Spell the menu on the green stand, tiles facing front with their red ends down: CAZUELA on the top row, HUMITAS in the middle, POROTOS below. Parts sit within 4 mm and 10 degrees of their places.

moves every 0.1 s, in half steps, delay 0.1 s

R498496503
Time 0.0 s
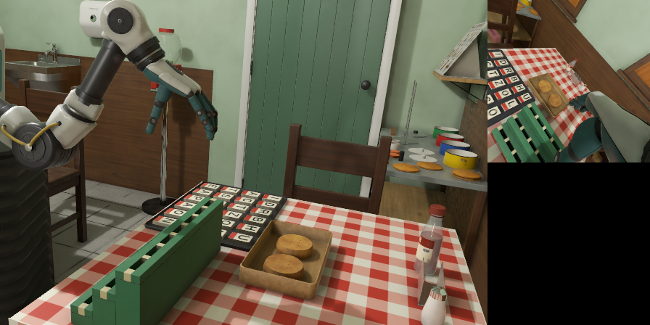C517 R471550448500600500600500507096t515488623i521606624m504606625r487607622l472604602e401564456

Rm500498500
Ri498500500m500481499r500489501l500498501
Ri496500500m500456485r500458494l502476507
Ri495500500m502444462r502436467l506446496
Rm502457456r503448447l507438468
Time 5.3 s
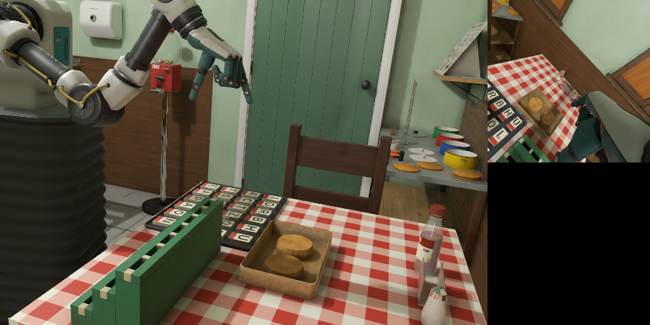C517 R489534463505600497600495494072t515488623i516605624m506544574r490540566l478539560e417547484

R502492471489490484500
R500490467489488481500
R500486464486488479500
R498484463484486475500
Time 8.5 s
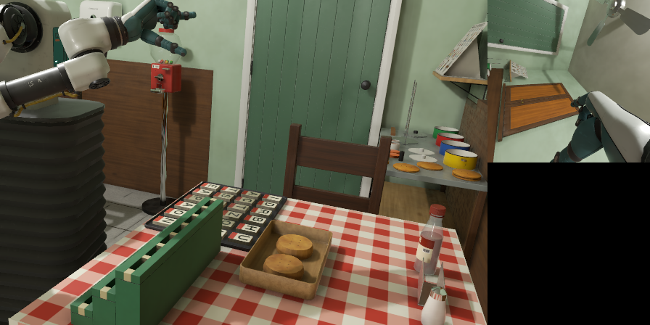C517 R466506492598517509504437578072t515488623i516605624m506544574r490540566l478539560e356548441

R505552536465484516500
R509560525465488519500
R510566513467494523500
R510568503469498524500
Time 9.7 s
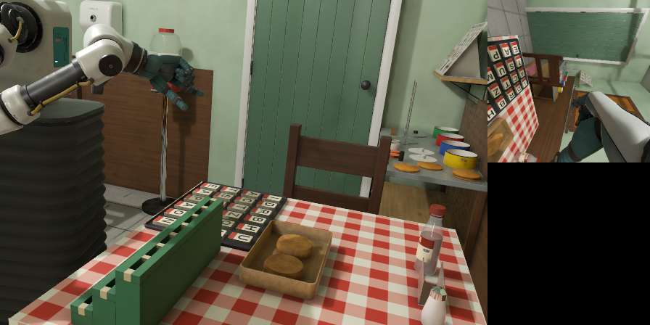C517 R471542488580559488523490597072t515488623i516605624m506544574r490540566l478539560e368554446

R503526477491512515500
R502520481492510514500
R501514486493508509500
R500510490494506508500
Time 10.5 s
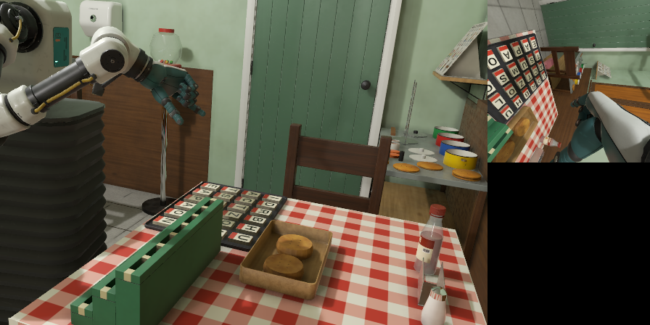C517 R472549482571566477531500595072t515488623i516605624m506544574r490540566l478539560e370554447

hold
hold
R499496504
R498492506
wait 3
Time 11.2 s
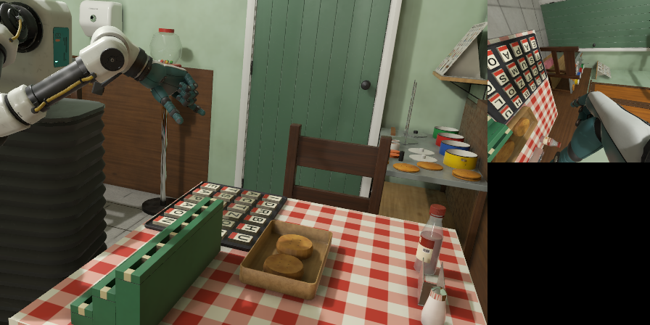C517 R471548482571566476531500595072t515488623i516605624m506544574r490540566l478539560e371554447

R502508517504500505500t500504501i500496501
R505522532506500512500t500512501i499489501
R514540554509498517500t500511501i500488501
R518550568512498524500t500513500i500486500
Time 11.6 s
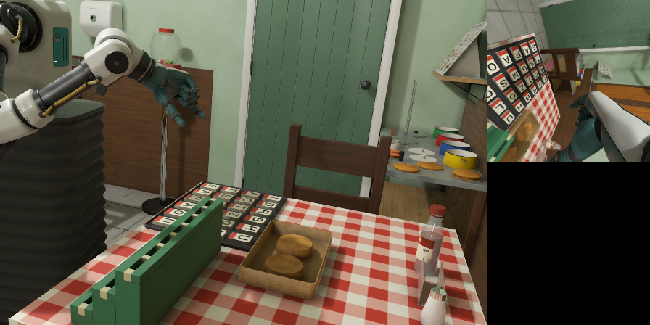C517 R472553487567571479531499595057t515498624i515595625m506544574r490540566l478539560e375560453

R521558580514496528500t500512500i500487500
R523562588514496531500t500513500i500487500
R524564592514498531500t500505500i500495500
R524564592514498531500t501517499i501484499m500500498r500501498l501500498
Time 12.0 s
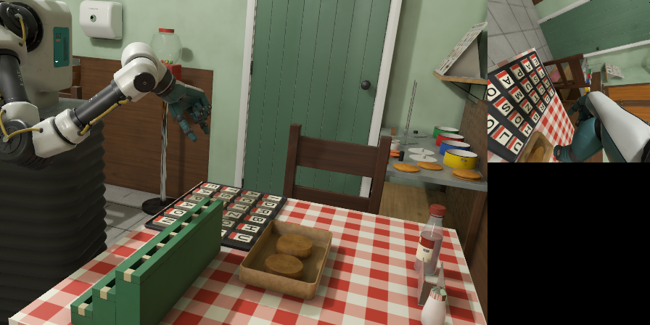C517 R477566503552584487530496595037t515511624i515581625m506544574r490540566l478539560e388571473

R523560591514498531500t500504500i500497500m501500500r500501500l501500500
R523562594513498533500t500503500m500500501
R522558596513498533500m500500501r500500501l500500501
R521560597510498533500
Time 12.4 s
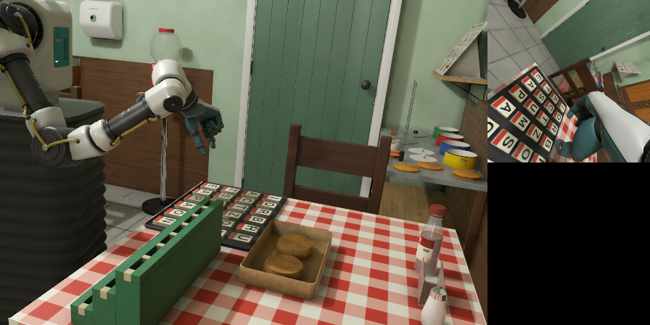C517 R481579521533594496530494595030t515516624i515577625m506544575r490541566l479539560e396574493

R519558596511498531500
R519558596509500530500
R518558598509500530500
R515556598508500529500
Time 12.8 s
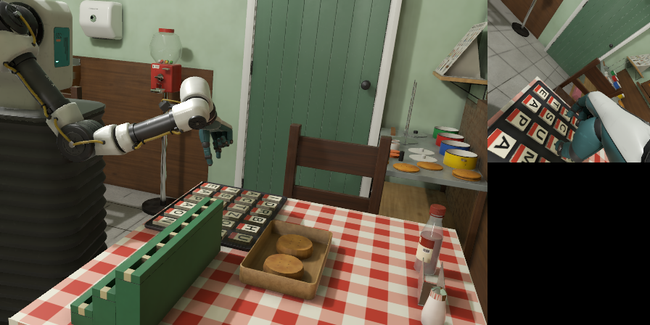C517 R484591540512599502530494595030t515515624i515578625m506544574r490540566l479539560e403573508

R511558600508500529500
R508558597506500528500
R505556595505500526500
R503556588504502524500
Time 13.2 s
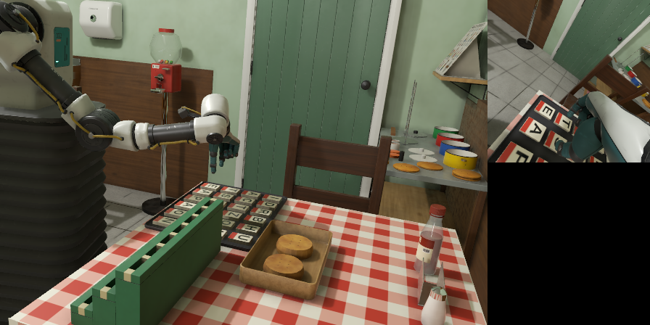C517 R485603559492599506531496595030t515515624i515578625m506544574r490540566l479539560e409567519

R499552570504502518500
R498550552503502512500
R498546529
R497542513
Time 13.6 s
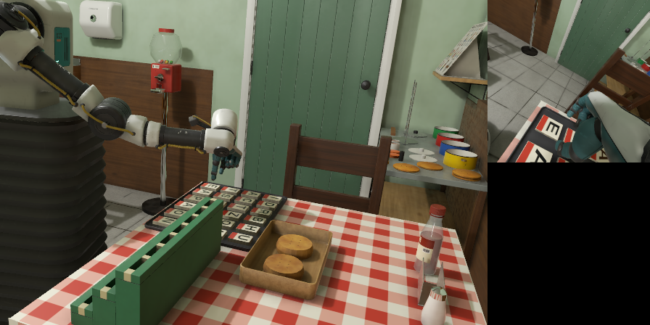C517 R485613570481598508532498595030t515515624i515578625m506544574r490540566l479539560e414561523

R496526505
R498508503500500500500
hold
hold
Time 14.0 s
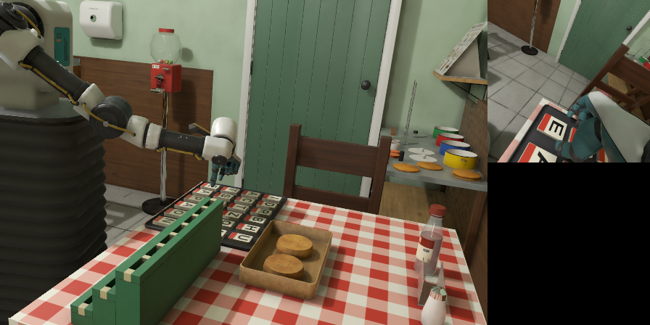C517 R485617570481598508532498595030t515515624i515578625m506544574r490540566l479539560e414561523

hold
R498520499501500498500t500506500i500496500
R498540499
R498536496i500496500
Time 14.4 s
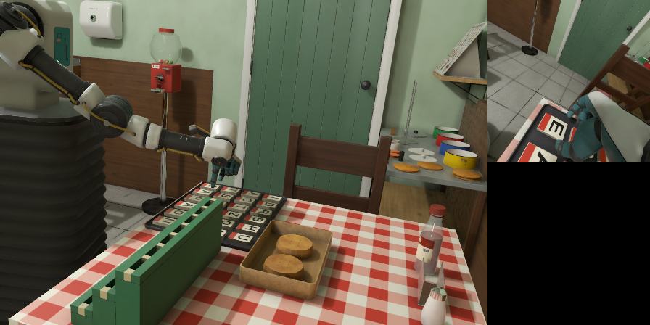C517 R485621570482598509532497595025t515519624i515575625m506544574r490540566l479539560e415560523

Rt500504500i500496500
Ri500496500
Rt498503500i499496500
Rt498504500i499496500
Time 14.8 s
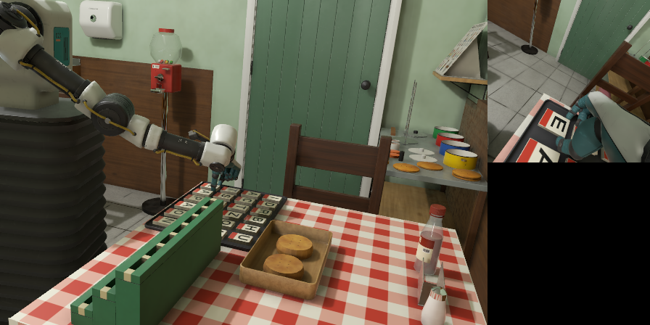C517 R485622570482598509532497595021t517521624i515571625m506544574r490540566l479539560e416559522

Ri500496500
Rt498503499
Rt499510498i502491498m500500498r500500498l500500498
Rt499516496i502485496m500500497r500500497l501500497
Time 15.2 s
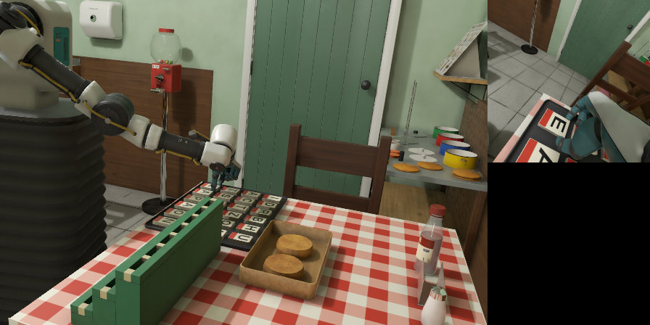C517 R485622570482598509532498595020t517521624i515569625m506544574r490540566l479539559e416559522

R496496502t499518496i502485496m500500497
R499480502t499518496i501485496m500500497r500500497l501501497
R503464490501500496500t500518496i502485496m500500497r500500497
R511458470499500492500t501512498i501490498m500500497l500500498
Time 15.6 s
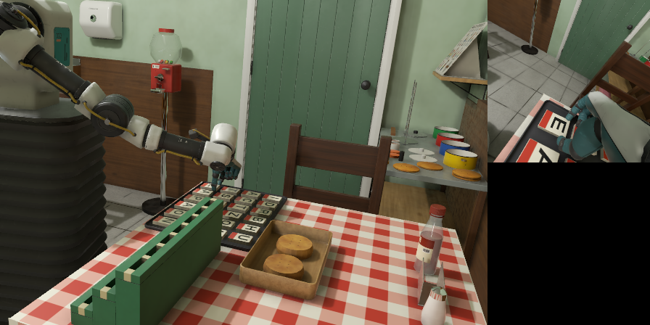C517 R485619569483598509532497595018t515523624i515568625m506544570r490540562l479540556e414561523

R516462444495498486500t501508499i501494499m500500497r500500497l500500498
R525462423495498481500m500500497l500500498
R528460405494498475500m500500497r500501497l500501498
R531460395492498474500m500500497l500501498
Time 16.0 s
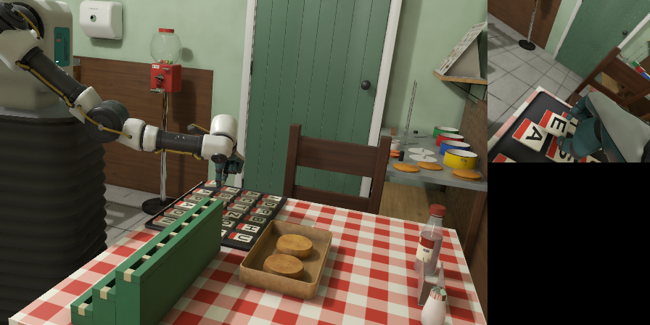C517 R490612555495600506531496595019t516523624i515569625m506544566r490540559l479540553e412564516

R528462392492498474500
R526464391492498471500
R523464392492500471500t501508498m500501499r499501499l500501499
R523462392491500470500
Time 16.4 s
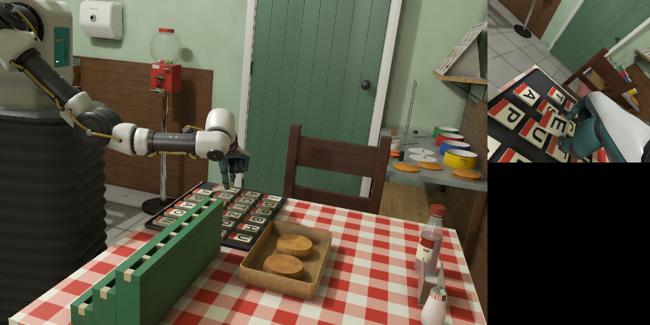C517 R497605534514599501529495596019t516523624i515569625m506544564r490541557l478541552e410566505

R522462390491500470500
R519462391491500470500
R517462389491500470500
R515462390489500469500
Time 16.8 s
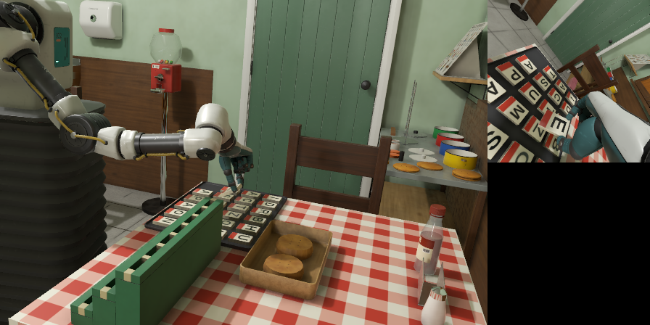C517 R502598512533594495528495596019t516523624i515569625m506545563r490542557l478542551e406566493

R512460390489500469500
R509460391489500469500
R507458389487502467500
R502458387487502467500
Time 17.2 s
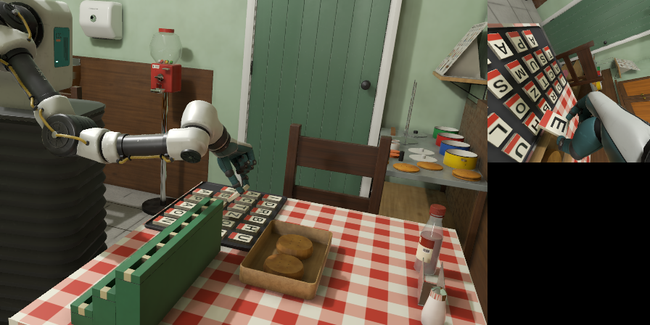C517 R505591490552585489527496596019t516523624i515569625m506545563r490542557l478542551e401565480

R493458391488502470500t502507499r500501500
R486458391488502470500
R472460392488502470500
R458462394489500471500t500509499i500492498
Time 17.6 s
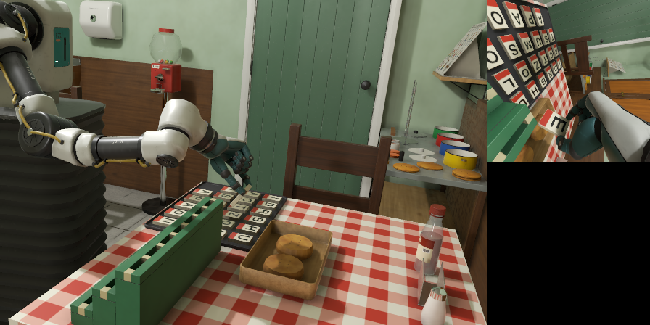C517 R504583468568571482528498596019t518523624i515569625m506545563r490543557l478542551e393563468

R446464400490500474500
R435468404488500476500t500510498i501490498
R427472408489500479500t500512497i502489497r500501499
R422476411488498480500t500514497i502487497m500500499
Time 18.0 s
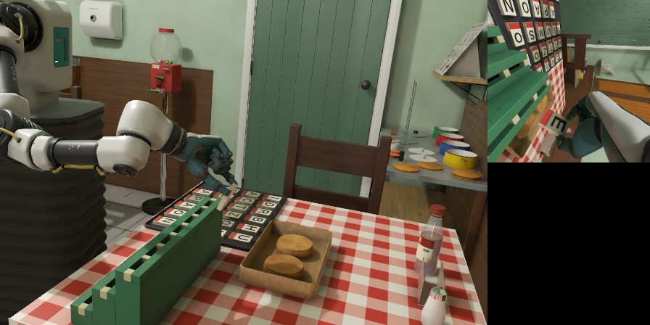C517 R493577448578558478527500596019t518523624i515569625m506545563r490543557l478542551e378561456

R419480412489500481500t500515496i502485496
R419484415488500483500t500517496i502483496
R424488418488500486500
R432492427489500489500
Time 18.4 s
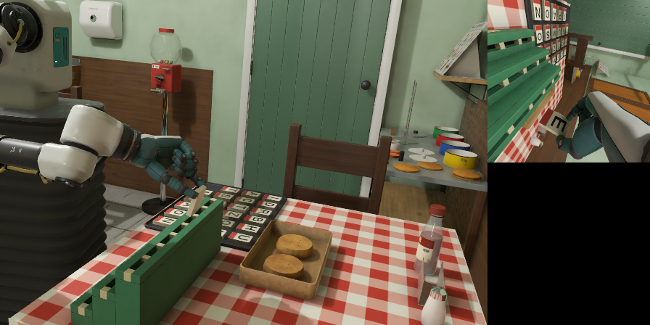C517 R478573431584547474527504596018t517524624i514569625m506545563r490543556l478542551e360554445

R447498441492502491500
R462504455493502492500
R476514472
R493526487497500498500t499511498i502489497
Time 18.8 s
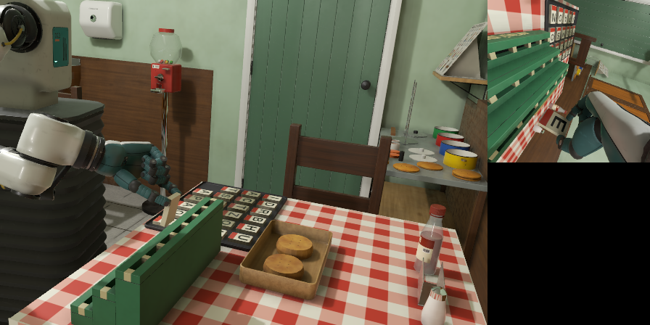C517 R470574421587541472528507596018t517523624i514569625m506545563r490543556l478542551e352548441

R501526496t499507499i501493499
R503514502
R500502503m500500501
Ri501492498
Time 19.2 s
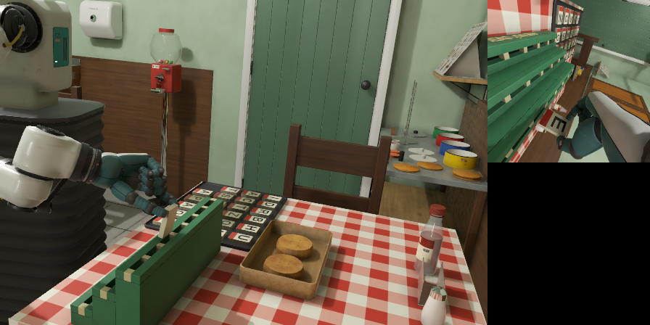C517 R470578420587541472528508596019t517523625i514570626m506545563r490543556l478542551e353551443

hold
hold
R500504503500500503500
R505510504502500504500
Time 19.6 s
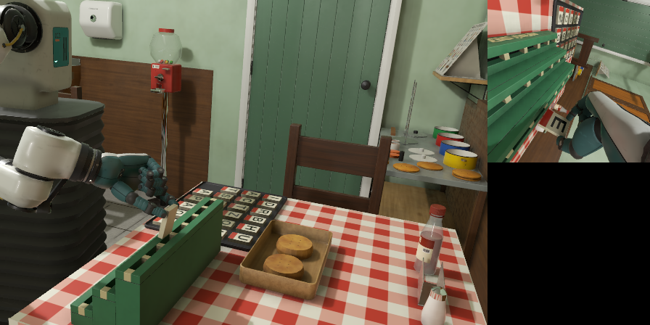C517 R470579420587541472528508596019t517523625i514569625m506545563r490543556l478542551e353551443

R511510506
R515506507
R505506506502502491500
R493508502503502480500
